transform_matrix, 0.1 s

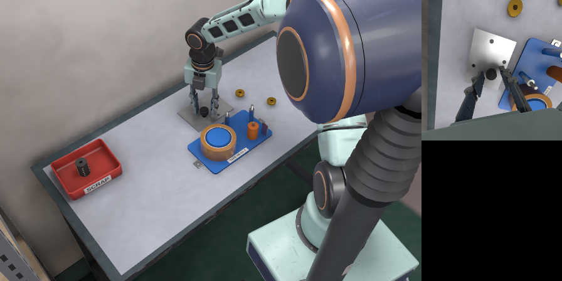R 587 12 37, 0 -1 -100, -71 -71 1, 44. Base. Camera -235 428 997, 56 -30 -77, -47 -88 0
matrix: 0.707 -0.707 0.004 0.587 -0.707 -0.707 -0.014 0.012 0.013 0.007 -1.000 0.037; gripper: 0.044
base: 0.000 0.000 0.000

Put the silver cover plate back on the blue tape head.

matrix: 0.708 -0.707 0.005 0.587 -0.707 -0.707 -0.014 0.012 0.014 0.006 -1.000 0.033
